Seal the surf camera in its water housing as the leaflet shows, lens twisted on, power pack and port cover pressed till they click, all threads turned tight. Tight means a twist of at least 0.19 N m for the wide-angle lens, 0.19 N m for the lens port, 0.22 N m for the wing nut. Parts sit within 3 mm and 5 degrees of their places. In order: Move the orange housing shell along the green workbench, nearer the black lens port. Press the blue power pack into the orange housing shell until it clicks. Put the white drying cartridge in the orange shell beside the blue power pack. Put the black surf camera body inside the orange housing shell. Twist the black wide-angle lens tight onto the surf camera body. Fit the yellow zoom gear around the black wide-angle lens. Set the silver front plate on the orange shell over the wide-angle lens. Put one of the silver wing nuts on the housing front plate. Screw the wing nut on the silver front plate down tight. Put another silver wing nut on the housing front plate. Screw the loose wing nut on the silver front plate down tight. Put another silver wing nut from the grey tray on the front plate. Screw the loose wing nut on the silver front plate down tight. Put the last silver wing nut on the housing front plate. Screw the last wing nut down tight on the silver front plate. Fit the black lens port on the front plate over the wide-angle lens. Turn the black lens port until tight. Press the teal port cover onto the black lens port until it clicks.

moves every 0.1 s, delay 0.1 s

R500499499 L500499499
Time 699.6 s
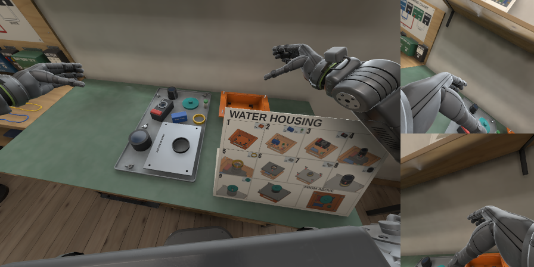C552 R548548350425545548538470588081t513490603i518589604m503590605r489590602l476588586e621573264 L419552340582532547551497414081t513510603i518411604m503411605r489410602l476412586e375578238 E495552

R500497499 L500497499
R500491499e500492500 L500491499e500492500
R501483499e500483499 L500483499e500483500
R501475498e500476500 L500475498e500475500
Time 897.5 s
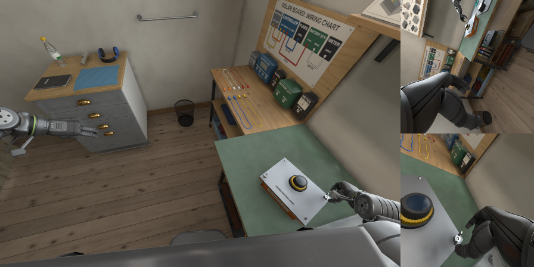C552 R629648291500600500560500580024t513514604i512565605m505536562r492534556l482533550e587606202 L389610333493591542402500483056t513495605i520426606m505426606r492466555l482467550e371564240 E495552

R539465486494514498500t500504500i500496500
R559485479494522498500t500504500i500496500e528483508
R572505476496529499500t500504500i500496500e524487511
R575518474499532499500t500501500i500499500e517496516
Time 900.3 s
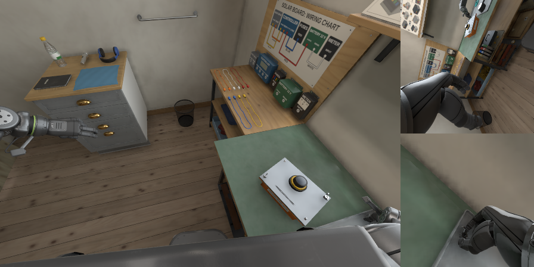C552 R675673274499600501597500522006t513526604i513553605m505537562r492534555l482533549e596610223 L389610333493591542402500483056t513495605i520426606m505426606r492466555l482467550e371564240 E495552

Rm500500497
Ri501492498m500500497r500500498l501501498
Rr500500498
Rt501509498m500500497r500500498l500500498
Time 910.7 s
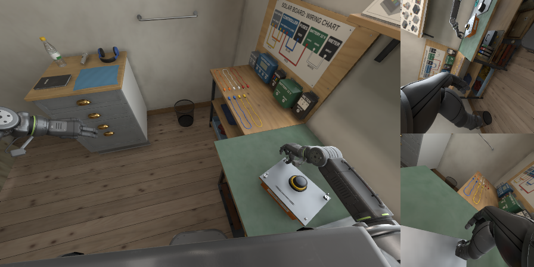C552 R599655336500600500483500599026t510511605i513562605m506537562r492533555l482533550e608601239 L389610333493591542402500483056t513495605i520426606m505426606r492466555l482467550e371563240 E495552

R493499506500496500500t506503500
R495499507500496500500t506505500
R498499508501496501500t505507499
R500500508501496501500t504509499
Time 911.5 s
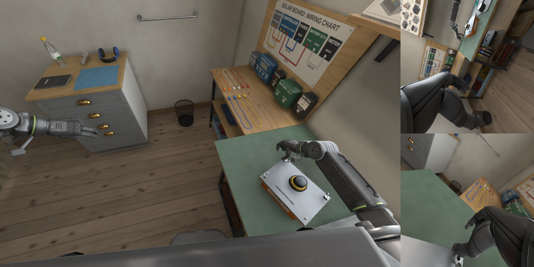C552 R598655341500600500474500597023t518514605i513562605m506537562r492533555l482533550e609600246 L389610333493591542402500483056t513495605i520426606m505426606r492466555l482467550e371564240 E495552

R508499502501496500500t495508499
R509499500500496500500t494505499
R509499497500496500500t494503500
R508500495500496500500t494500500
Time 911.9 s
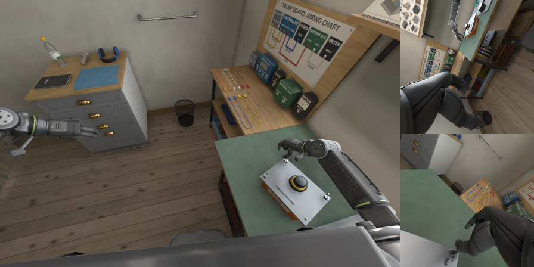C552 R600655342500600500469500595015t516522604i513562605m506537562r492533555l482533550e610599247 L389610333493591542402500483056t513495605i520426606m505426606r492466555l482467550e371563240 E495552

R507500493500496500500t494498500
R506501492500496500500t494496500
R505501491500496500500t495494500
R503501490500496500500t496492501
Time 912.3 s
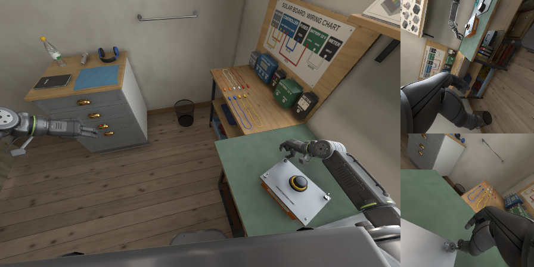C552 R602655340500600500464500593013t512524603i513562605m506537562r492533555l482533550e611598246 L389610333493591542402500483056t513495605i520426606m505426606r492466555l482467550e371563240 E495552

R501501489500496500500t497491501
R498501489500496500500t498490501
R496501489500496500500t499489501
R494501490500496500500t501489501
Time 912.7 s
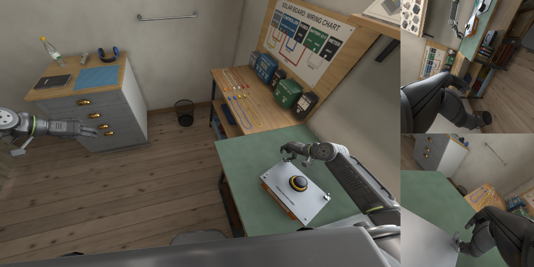C552 R602655337500600500460500592017t508520604i513562605m506537562r492533555l482533550e612596244 L389610333493591542402500483056t513495605i520426606m505426606r492466555l482467550e371563240 E495552

R492500492500496500500t503491501
R491500494499496500500t505493501
R490500497500496500500t506496501
R490500499500496500500t507498501
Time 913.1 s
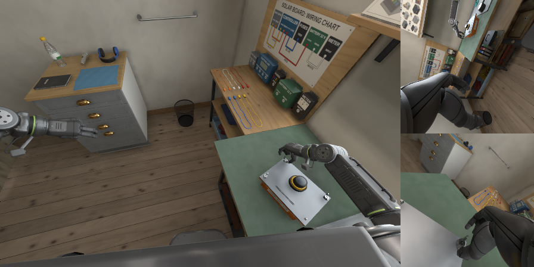C552 R599655335500600500455500589026t507511604i513562605m506537562r492533555l482533550e612596242 L389610333493591542402500483056t513495605i520426606m505426606r492466555l482467550e371563240 E495552

R491499501500496500500t507500500
R492499503500496500500t508503500
R493500505500496500500t507505500
R494500506500496500500t506507500
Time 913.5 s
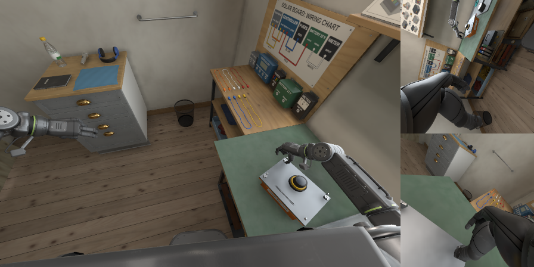C552 R596655336500600500450500587029t512508605i513562605m506537562r492533555l482533550e612596244 L389610333493591542402500483056t513495605i520426606m505426606r492466555l482467550e371563240 E495552

R495499507500497501500t505508500
R497499507500497501500t504510500
R500499507500496500500t502511499
R502499507501496500500t500511499
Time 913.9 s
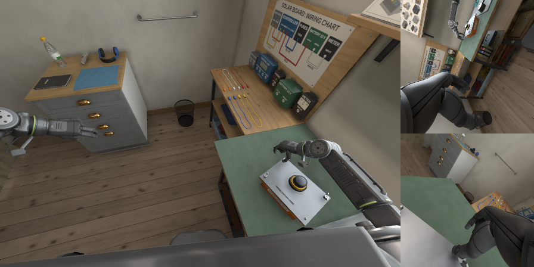C552 R595655338500600500446500584026t517511605i513562605m506537562r492533555l482533550e611597247 L389610333493591542402500483056t513495605i520426606m505426606r492466555l482467550e371564240 E495552

R504499506500496500500t498510499
R506499505500496500500t496509499
R508499503500496500500t495507499
R509499502501496500500t494505499
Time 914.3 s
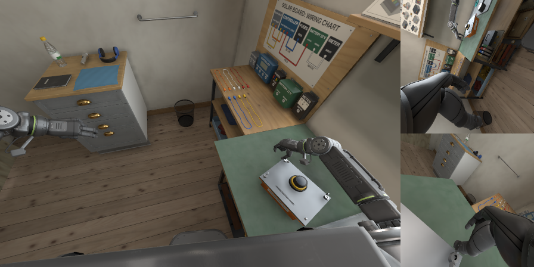C552 R596655340500600499442500581018t518519604i513562605m506537562r492533555l482533550e611597250 L389610333493591542402500483056t513495605i520426606m505426606r492466555l482467550e371564240 E495552

R509500499501496500500t494502499
R509500497500496500500t493499500
R508500495500496500500t494497500
R507500494500496500500t494494501
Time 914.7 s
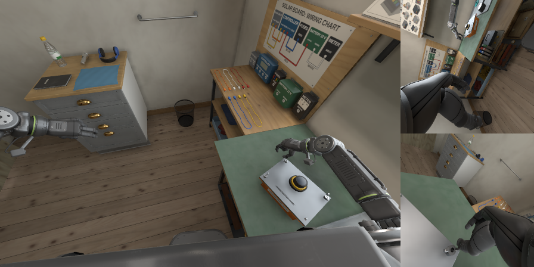C552 R599655340500600500438500579013t514524603i513562605m506537562r492533555l482533550e611597251 L389610333493591542402500483056t513495605i520426606m505426606r492466555l482467550e371563240 E495552

R506500492500496500500t495493501
R505500490500496500500t496491501
R503501489500496500500t497490501
R501501489500496500500t499489501
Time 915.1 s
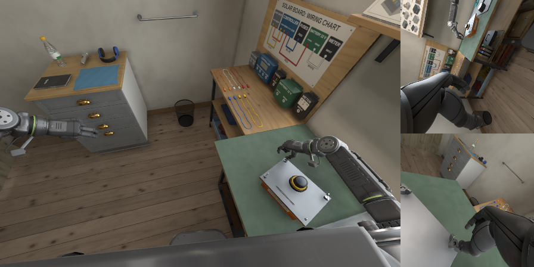C552 R600655337500600500434500575014t510523604i513562605m506537562r492533555l482533550e612596250 L389610333493591542402500483056t513495605i520426606m505426606r492466555l482467550e371563240 E495552

R499501489500496500500t500488501
R496501489500496500500t502488501
R494500491500496500500t504491500
R492500492500496500500t506494500
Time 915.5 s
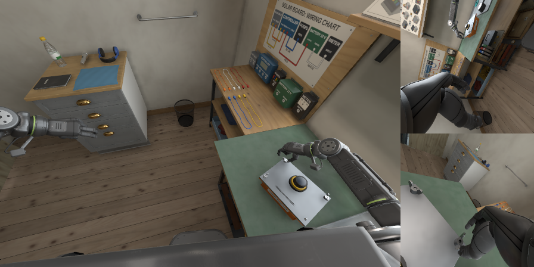C552 R599655334500600500430500572024t507513604i513562605m506537562r492533555l482533550e612595248 L389610333493591542402500483056t513495605i520426606m505426606r492466555l482467550e371563240 E495552

R491499495500496500500t507497500
R491499497500497500500t507500501
R493499498500498500500t507502501
Rt507505501
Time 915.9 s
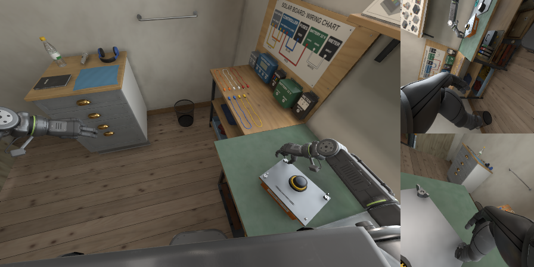C552 R597655333500600500427500568029t510508604i513562605m506537562r492533555l482533550e612595247 L389610333493591542402500483056t513495605i520426606m505426606r492466555l482467550e371563240 E495552

Rt506506500
Rt505507500
Rt504508500
Rt503508500
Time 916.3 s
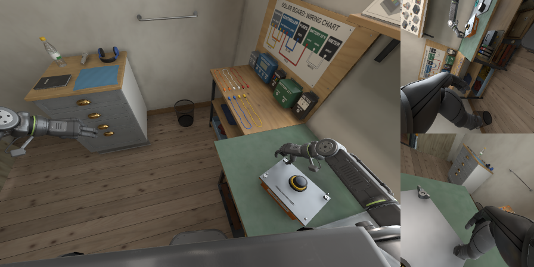C552 R596655333500600500427500568026t514511605i513562605m506537562r492533555l482533550e612596247 L389610333493591542402500483056t513495605i520426606m505426606r492466555l482467550e371563240 E495552

Rt502508499
R498499500500499500500
R495500502500498500500t501507499
R493499504500497500500
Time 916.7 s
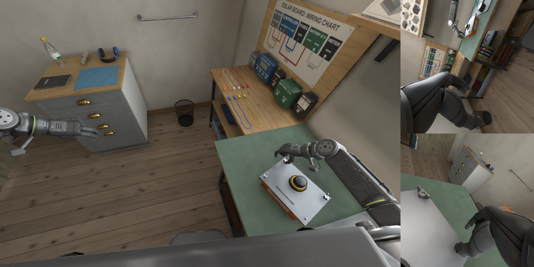C552 R596655333500600500426500568022t515515605i513562605m506537562r492533555l482533550e612596247 L389610333493591542402500483056t513495605i520426606m505426606r492466555l482467550e371563240 E495552

R493499505500496500500t500506499
R494499506500496500500
R496499507500496500500t499506499
R499499507500496500500
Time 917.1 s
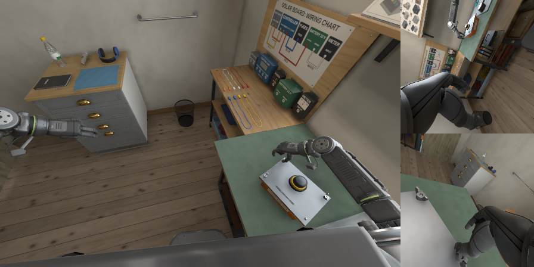C552 R593655335500600500423500564020t515517604i513562605m506537562r492533555l482533550e611596250 L389610333493591542402500483056t513495605i520426606m505426606r492466555l482467550e371564240 E495552

R501499507501496500500t498504500
R503500507501496500500t497503500
R504500506500496500500t496502500
R506500504500496500500
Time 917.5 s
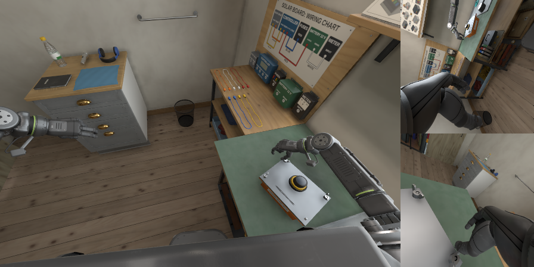C552 R594655338500600500420500560018t516519604i513562605m506537562r492533555l482533550e610597254 L389610333493591542402500483056t513495605i520426606m505426606r492466555l482467550e371564240 E495552

R508499503500496500500t495500500
R509500501500496500500t495499500
R509500499500496500500t494498500
R509500496500496500500t495496500
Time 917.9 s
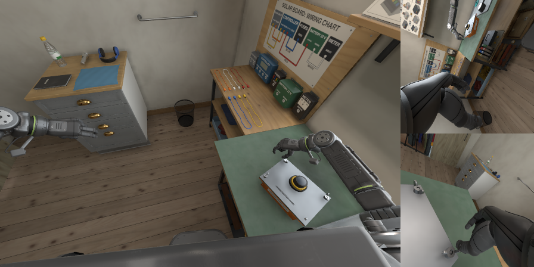C552 R596655339499600500417500556016t514521604i513562605m506537562r492533555l482533550e610597257 L389610333493591542402500483056t513495605i520426606m505426606r492466555l482467550e371563240 E495552

R509500494500496500500t495495500
R508500492500496500500t496493500
R507501491500496500500t497492500
R505501490500496500500t499491500
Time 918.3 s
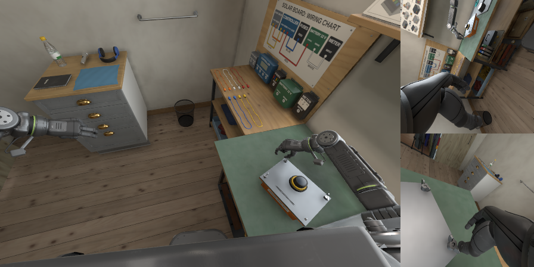C552 R599655337499600500414500552016t510521604i513562605m506537562r492533555l482533550e611596256 L389610333493591542402500483056t513495605i520426606m505426606r492466555l482467550e371563240 E495552

R503501489500496500500t501491500
R500500488500496500500t502491501
R498500488500496500500t504493501
R496500489500496500500t505494501
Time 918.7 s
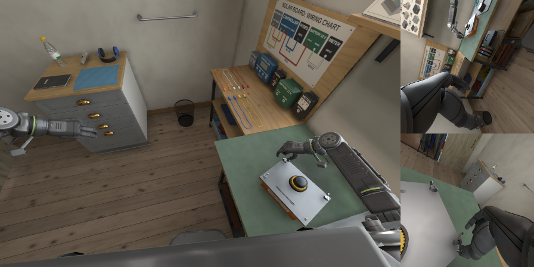C552 R599655334500600500412500547022t508515604i513562605m506537562r492533555l482533550e611596254 L389610333493591542402500483056t513495605i520426606m505426606r492466555l482467550e371563239 E495552

R495500490500496500500t506497501
R493500492500496500500t507498501
R491500494500496500500t508501501
R490500496500497500500t507503500
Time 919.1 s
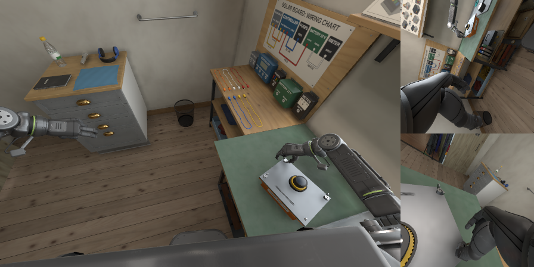C552 R597656332500600500410500543028t510510605i513562605m506537562r492533555l482533550e612595253 L389610333493591542402500483056t513495605i520426606m505426606r492466555l482467550e371563240 E495552

R490500498500497500500t507505500
R491500501500496500500t506507500
R492499503500496500500t504508500
R493499504500496500500t502509499e499499510
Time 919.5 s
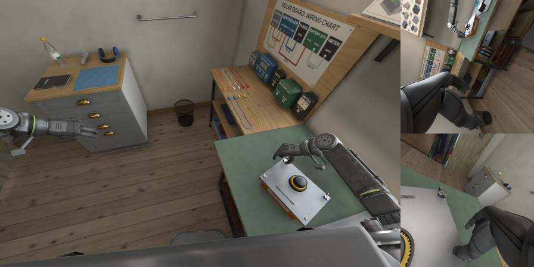C552 R594656332500600500408500538027t515510605i513562605m506537562r492533555l482533550e611596253 L389610333493591542402500483056t513495605i520426606m505426606r492466555l482467550e371563240 E495552

R495499506500496500500t500509499e500497511
R497499506500496500500t499509499e500496513
R499499507500496500500t498509499e499496513
R501499507500496500500t497508499e499496513
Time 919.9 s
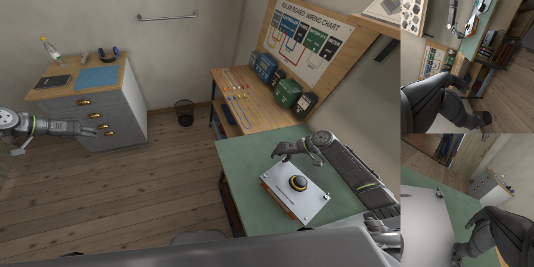C552 R592656334500600500406500533022t517515605i513562605m506537562r492533555l482533550e611595257 L389610333493591542402500483056t513495605i520426606m505426606r492466555l482467550e371563240 E495552

R503500506500496500500t496506499e499496513
R505500505500496500500t495504500e500496511
R507499504500496500500t494501500e500495510
R508499502500496500500t494499500e501495509
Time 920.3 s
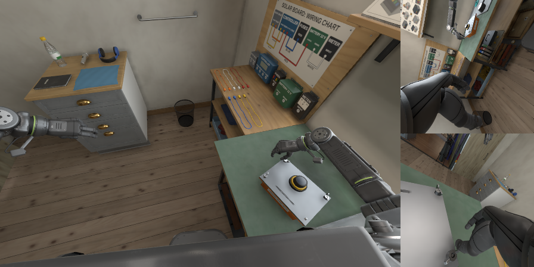C552 R593656336500600500404500529015t516522604i513562605m506537562r492533555l482533550e611593261 L389610333493591542402500483056t513495605i520426606m505426606r492466555l482467550e371563240 E495552

R509500501500496500500t493497500e501494507
R510500498500496500500t494495500e502494505
R510500496500496500500t494494500e502494503
R509500494500496500500t496492501e504493501
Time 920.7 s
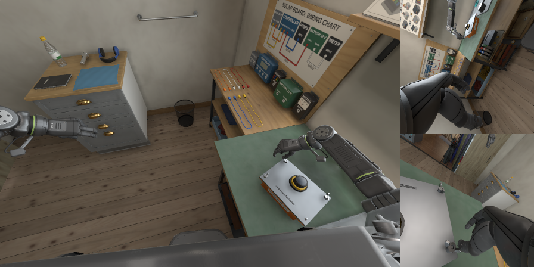C552 R596655337500600500403500524014t512523603i513562605m506537562r492533555l482533550e612591264 L389610333493591542402500483056t513495605i520426606m505426606r492466555l482467550e371563240 E495552

R508501492500496500500t497491501e504493499
R507501491t499490501e505493498
R505501490t501489501e506492496
R503501489t503489501
